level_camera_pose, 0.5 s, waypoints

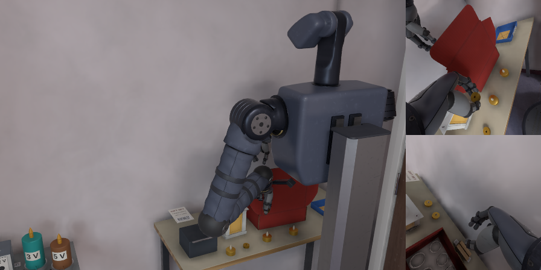R 259 681 1631, 0 100 0, -72 0 70, 29, tips 15 25 125, 24 69 126, 6 69 125, -10 40 66, -22 39 60. L 257 789 1384, 0 100 1, -24 1 -97, 17, tips 15 -32 124, 24 -64 125, 6 -63 124, -10 -42 56, -22 -41 51. Camera 1721, 0 33 95, 100 0 0
R565670658500600500428500570029t500500500i500500500m500500500r500500500l500500500 L564697596500600501476501403017t500500500i500500500m500500500r500500500l500500500

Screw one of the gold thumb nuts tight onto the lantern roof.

L544677613500600500502500400002t501488497i499507498m500505498l501500500
